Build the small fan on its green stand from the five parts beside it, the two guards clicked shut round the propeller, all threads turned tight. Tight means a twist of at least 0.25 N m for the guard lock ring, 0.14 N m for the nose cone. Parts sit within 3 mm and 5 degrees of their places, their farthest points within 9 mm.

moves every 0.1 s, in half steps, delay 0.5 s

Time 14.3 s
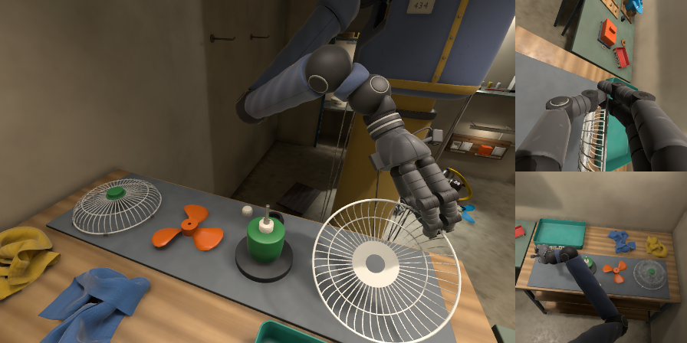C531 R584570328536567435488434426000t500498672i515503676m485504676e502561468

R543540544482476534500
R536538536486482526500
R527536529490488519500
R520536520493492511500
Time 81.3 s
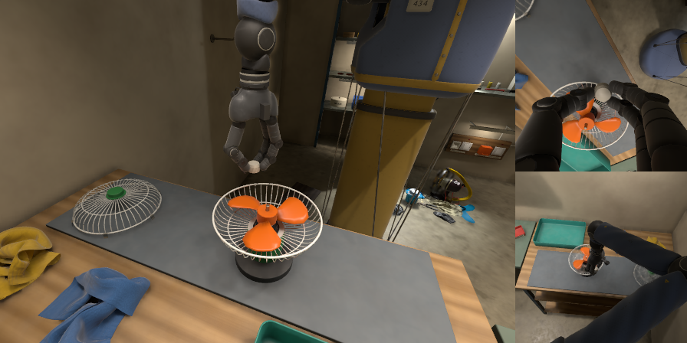C531 R504567370500600500578500563020t500479676i515522677m485521677e461439457

R511498471498480501500e514500474
R507498489498492501500
hold
hold
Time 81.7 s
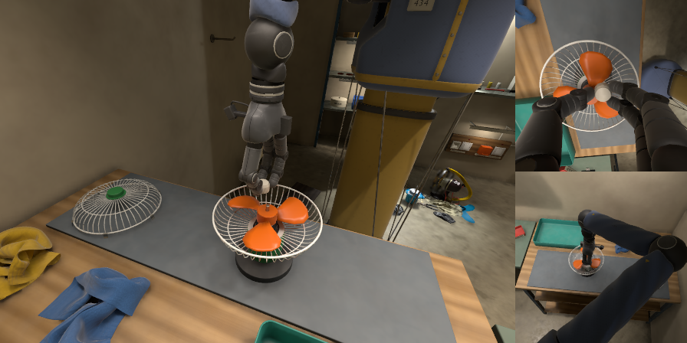C531 R509568351500600501541499591020t500479676i515522677m485521677e470436439

R503496501
hold
hold
hold
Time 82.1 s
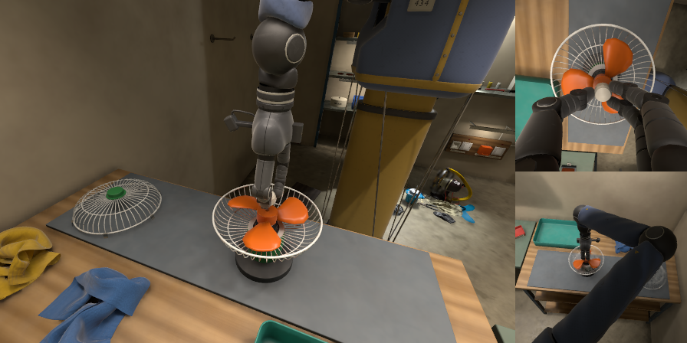C531 R511568346500600500528500596020t500479676i515522677m485521677e472436436

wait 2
R503510503
R503522503
R503522501
R503514501
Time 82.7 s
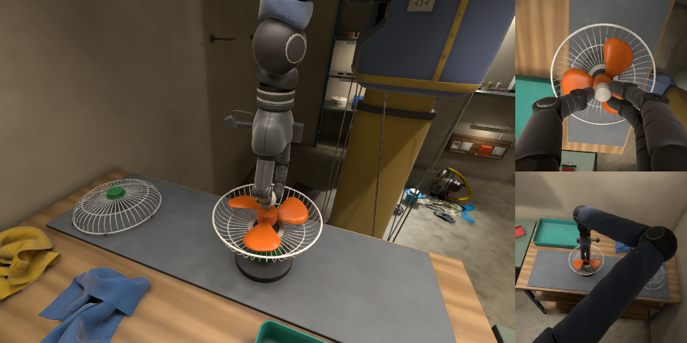C531 R511568346500600500528500596020t500479676i515522677m485521677e472436436

R503506501
hold
hold
R499498503500542500500
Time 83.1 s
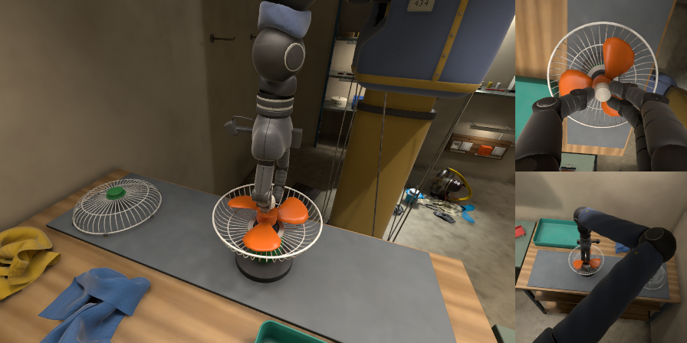C531 R511572346500600500528500596020t500479676i515522677m485521677e472438435

R499498503500584500500e491526510
R498498505500596500500
R498498505501596502500
R499498504501596502500e494526506
